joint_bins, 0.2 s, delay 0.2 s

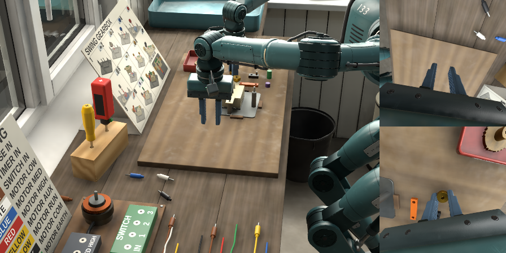R joints 85 39 -95 93 85 -82 30, 490 -178 38, 0 1 -100, 42 -91 -1, 22. L joints 118 50 -124 92 -73 79 124, 494 304 142, -1 0 -100, 100 -1 -1, 27. Torso joints 292. Base. Camera 288 1635 973, 16 -83 -54, -98 -18 -2

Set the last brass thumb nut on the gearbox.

134 120 133 129 133 120 92 1 128 128 128 128 128 128 128 62 128 128 128 128
